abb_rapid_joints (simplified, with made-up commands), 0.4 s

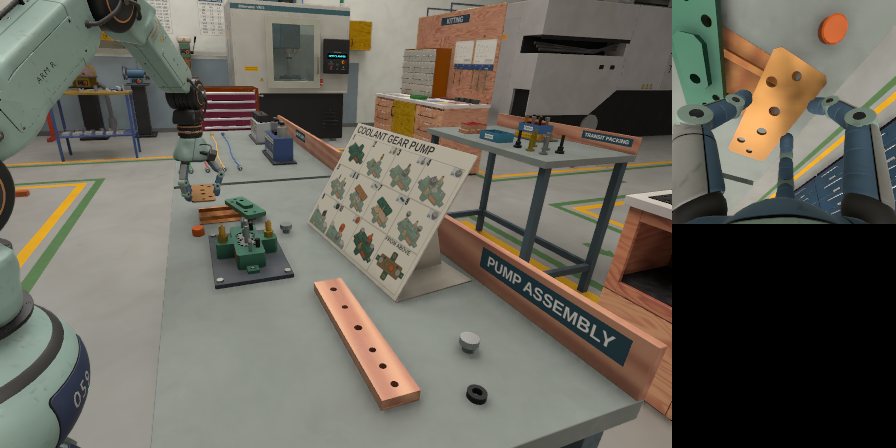R joints -63 42 80 -9 55 -112, 252 529 79, 0 -1 -100, -100 0 0, 64, tips 0 -48 147, 29 21 146, -29 21 146. Torso joints 274. Base. Camera 263 -536 409, 32 87 -38, 94 -33 2
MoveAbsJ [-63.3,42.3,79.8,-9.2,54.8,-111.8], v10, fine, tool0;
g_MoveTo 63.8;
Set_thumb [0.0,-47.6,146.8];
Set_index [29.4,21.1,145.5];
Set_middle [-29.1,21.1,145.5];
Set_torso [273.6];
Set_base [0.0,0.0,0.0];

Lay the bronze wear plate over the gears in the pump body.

MoveAbsJ [-59.6,32.3,89.0,-8.8,55.2,-115.7], v200, fine, tool0;
g_MoveTo 48.4;
Set_thumb [0.0,-31.7,144.4];
Set_index [24.3,14.1,143.5];
Set_middle [-24.3,14.2,143.4];
Set_base [0.1,0.1,0.0];
